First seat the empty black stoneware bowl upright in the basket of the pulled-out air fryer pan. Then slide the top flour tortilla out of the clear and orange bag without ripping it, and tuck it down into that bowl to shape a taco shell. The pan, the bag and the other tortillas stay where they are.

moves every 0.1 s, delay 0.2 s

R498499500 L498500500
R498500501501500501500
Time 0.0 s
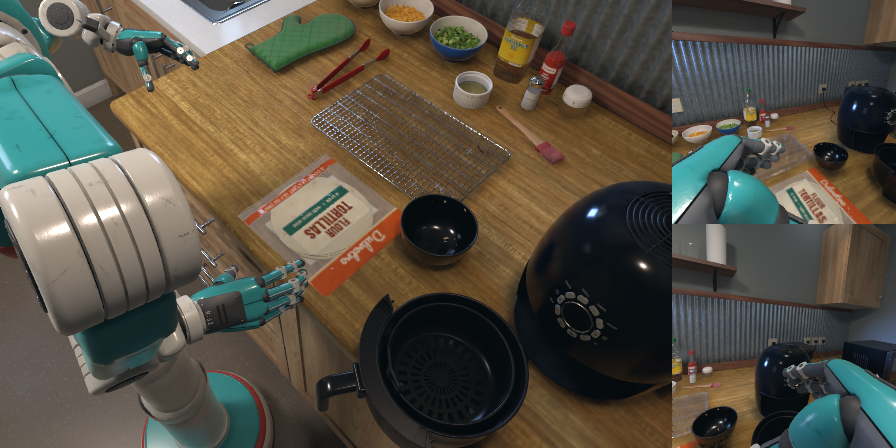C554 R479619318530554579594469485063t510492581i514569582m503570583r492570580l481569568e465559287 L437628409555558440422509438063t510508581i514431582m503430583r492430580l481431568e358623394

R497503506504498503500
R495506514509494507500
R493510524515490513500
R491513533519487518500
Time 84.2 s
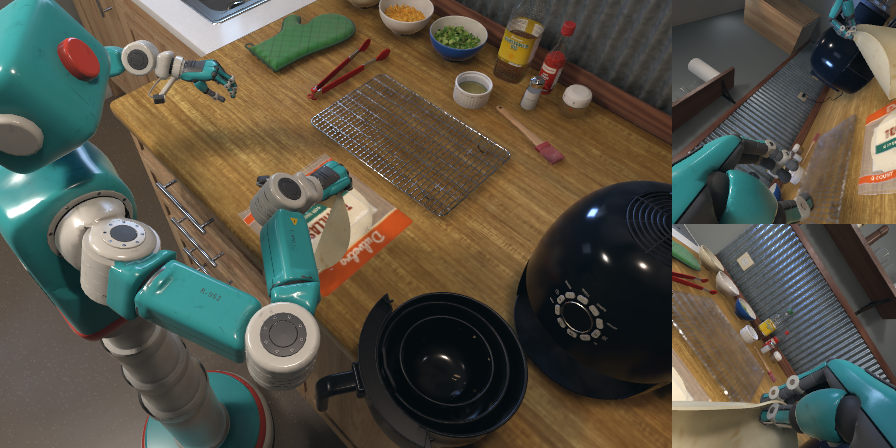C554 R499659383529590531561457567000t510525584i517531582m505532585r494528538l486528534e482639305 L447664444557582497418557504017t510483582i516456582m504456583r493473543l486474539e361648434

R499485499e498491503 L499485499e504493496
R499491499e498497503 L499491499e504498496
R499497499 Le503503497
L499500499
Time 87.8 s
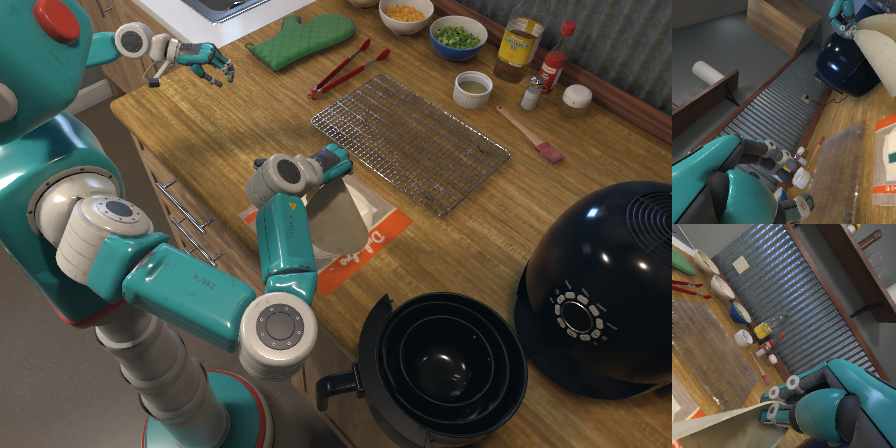C554 R499653383529590532561457567000t510525584i517531582m505532585r494528538l486528534e481635306 L447658444557582497418557504017t510483582i516456582m504456583r493473543l486474539e362645432

hold
hold
hold
hold
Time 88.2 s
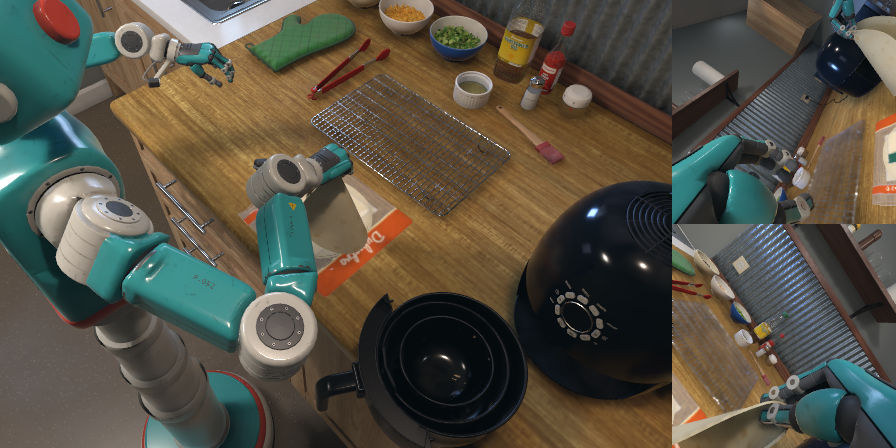C554 R499653383529590532561457567000t510525584i517531582m505532585r494528538l486528534e481635306 L447658444557582497418557504017t510483582i516456582m504456583r493473543l486474539e362645432

hold
hold
hold
hold
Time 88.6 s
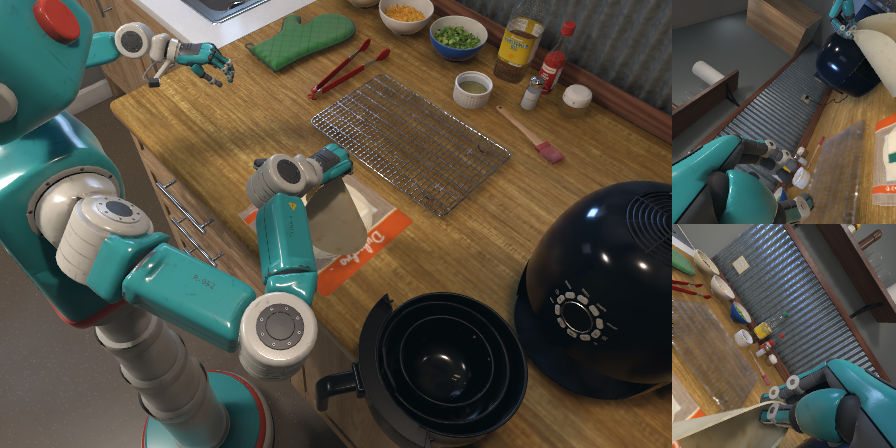C554 R499653383529590532561457567000t510525584i517531582m505532585r494528538l486528534e481635306 L447658444557582497418557504017t510483582i516456582m504456583r493473543l486474539e362645432

hold
hold
hold
hold
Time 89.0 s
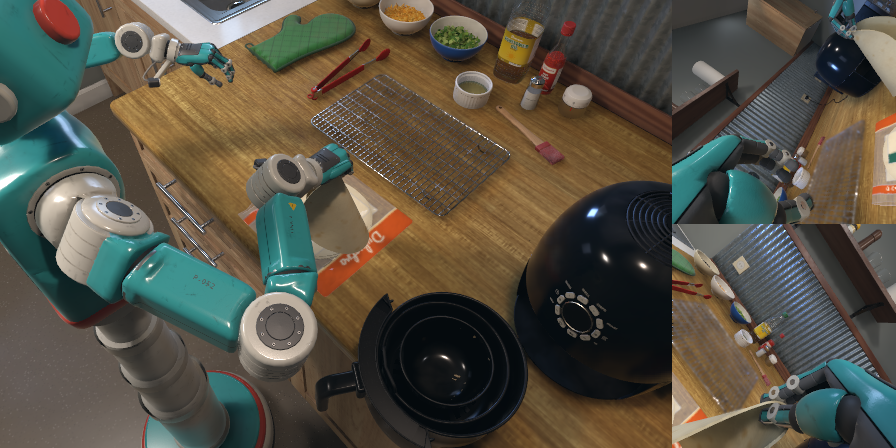C554 R499653383529590532561457567000t510525584i517531582m505532585r494528538l486528534e481635306 L447658444557582497418557504017t510483582i516456582m504456583r493473543l486474539e362645432

hold
hold
hold
hold
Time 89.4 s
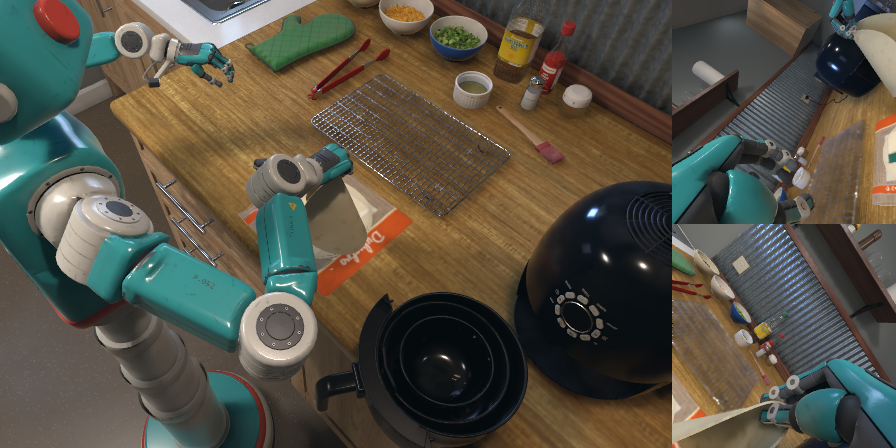C554 R499653383529590532561457567000t510525584i517531582m505532585r494528538l486528534e481635306 L447658444557582497418557504017t510483582i516456582m504456583r493473543l486474539e362645432

hold
hold
hold
hold
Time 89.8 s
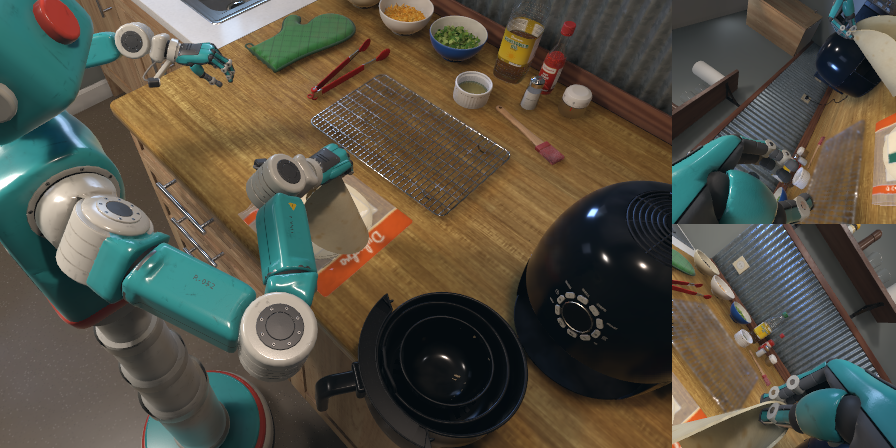C554 R499653383529590532561457567000t510525584i517531582m505532585r494528538l486528534e481635306 L447658444557582497418557504017t510483582i516456582m504456583r493473543l486474539e362645432

hold
hold
hold
hold
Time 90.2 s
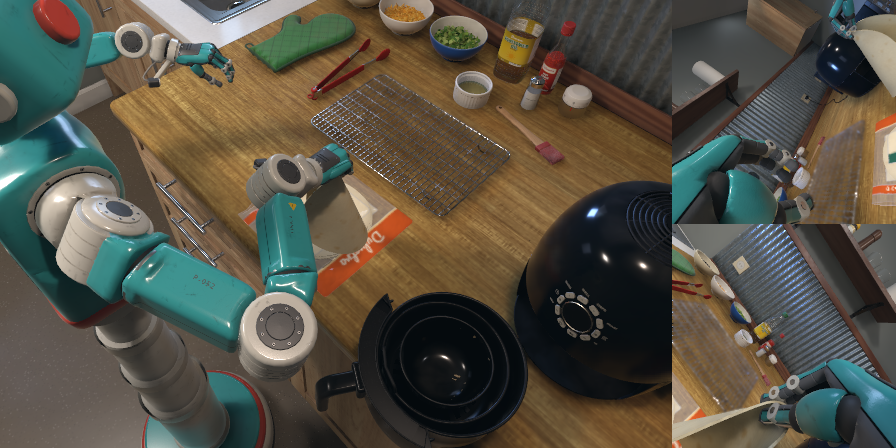C554 R499653383529590532561457567000t510525584i517531582m505532585r494528538l486528534e481635306 L447658444557582497418557504017t510483582i516456582m504456583r493473543l486474539e362645432

hold
hold
hold
hold
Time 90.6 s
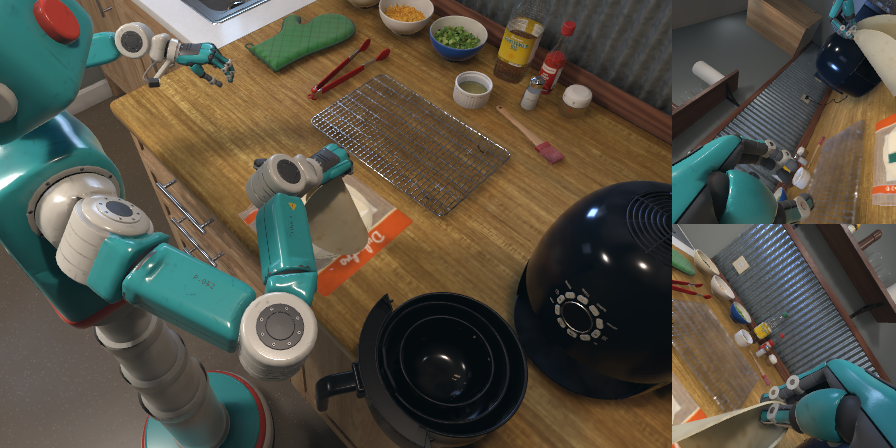C554 R499653383529590532561457567000t510525584i517531582m505532585r494528538l486528534e481635306 L447658444557582497418557504017t510483582i516456582m504456583r493473543l486474539e362645432

hold
hold
hold
R502499497500508499500
